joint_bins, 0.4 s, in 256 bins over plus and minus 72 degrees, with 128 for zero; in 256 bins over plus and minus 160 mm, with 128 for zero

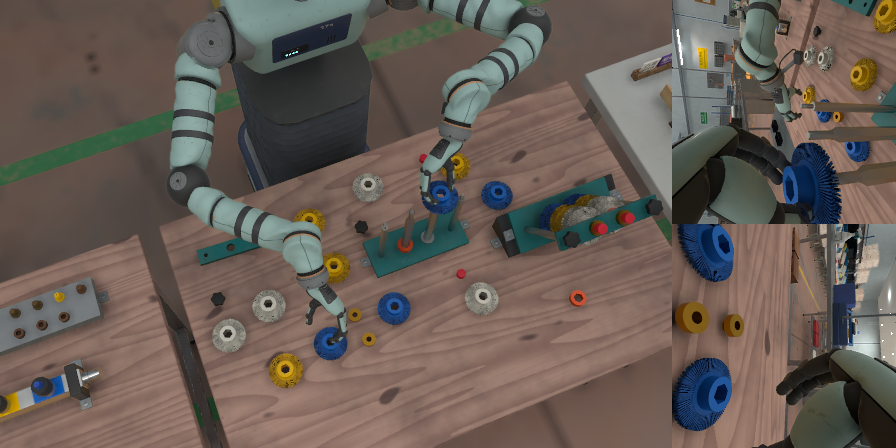R joints 76 46 -48 79 54 -73 23, 735 -214 95, 36 -45 -81, 82 58 5, 51, tips 13 8 105, 18 71 105, 3 71 105. L joints 91 64 -50 107 95 -69 -2, 604 105 251, 58 9 -81, -22 97 -6, 30, tips 14 -23 105, 18 -66 105, 4 -67 105. Torso joints 153. Base. Camera 1094 -308 1525, -37 13 -92, 37 93 -1

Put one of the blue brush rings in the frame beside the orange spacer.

126 118 125 115 114 132 136 161 128 128 128 128 128 128 128 128 128 126 127 129 128 129 131 123 48 128 128 128 128 128 128 128 128 128 128 128 128 128
